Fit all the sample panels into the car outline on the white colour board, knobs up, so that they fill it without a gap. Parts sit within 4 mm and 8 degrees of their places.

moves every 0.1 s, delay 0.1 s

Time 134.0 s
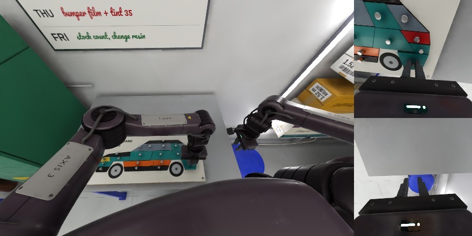C553 R579651313500600500492500600024e627557264 L517659294495599485600505502010e453567289

L500501500502500494500
L499501501503500498500e500493502
L500503499509500500500e502494501
L500504497513500501500
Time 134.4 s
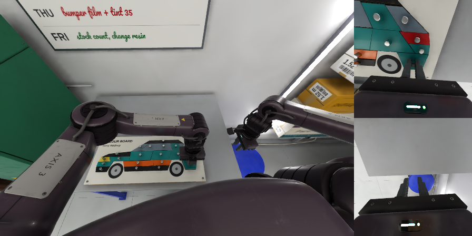C553 R579651313500600500492500600024e627557263 L517660294500600492600500502010e450564290

L500502497509500500500
hold
hold
hold
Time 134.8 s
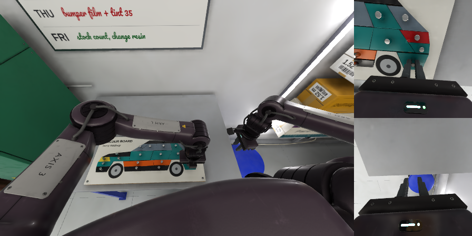C553 R579651313500600500492500600024e627557264 L517661294500600500600500502010e450564290

L500500499500500500513
hold
hold
hold
hold
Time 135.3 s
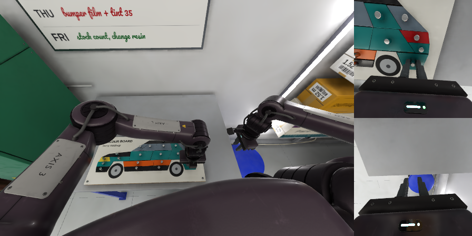C553 R579651313500600500492500600024e627557264 L518661294500600500600500502023e450564290

hold
R499496498 L498491498
R499489498 L499465499
R499483499 L499444499e497457504
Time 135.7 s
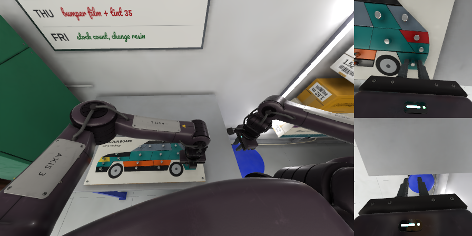C553 R579651313500600500492500600024e626557263 L517660293500600500600500502023e449564290

R500480499e501498496 L499443498e501441500
R500479498e501496497 L499453498e504444496
R500480498e500496498 L500466498e504458494
R499480499e500495499 L499478499e502474495
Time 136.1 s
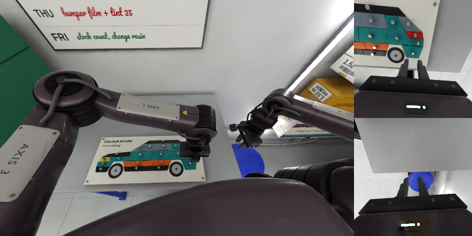C553 R579642313500600500492500600024e627556261 L517636294500600501600500502023e449538289

R499480500e500491500 Le502488497
R499482499e500487501 L499497499e502497499
R499485498e500487501 Le502500500
R499489499e500491501
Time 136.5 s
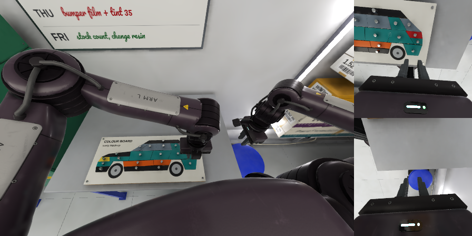C553 R579634313500600500492500600024e627552260 L517632294500600500600500502023e449535289

Re500496501
R499498499
hold
hold
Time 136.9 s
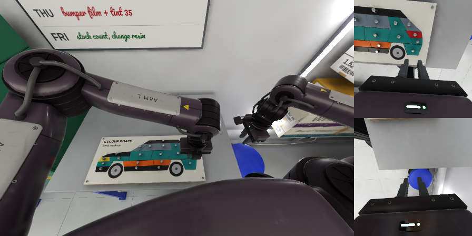C553 R579632313500600500492500600024e627550261 L518631294500600500600500502023e449535289

hold
hold
R499499499 L498500499
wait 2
R499499499
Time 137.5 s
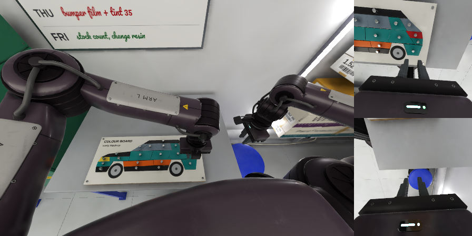C553 R579632313500600500492500600024e627550261 L517632294500600500600500502023e449535289

hold
hold
hold
hold
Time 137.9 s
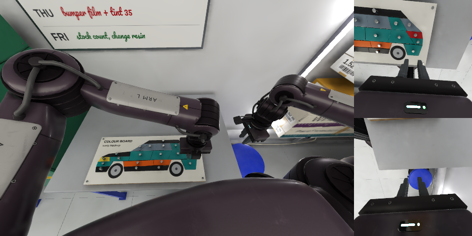C553 R579632313500600500492500600024e627550261 L517632294500600500600500502023e449535289

hold
hold
hold
hold
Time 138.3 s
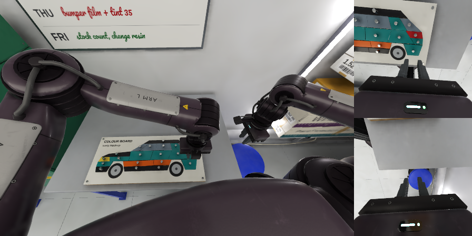C553 R579632313500600500492500600024e627550261 L517632294500600500600500502023e449535289

done
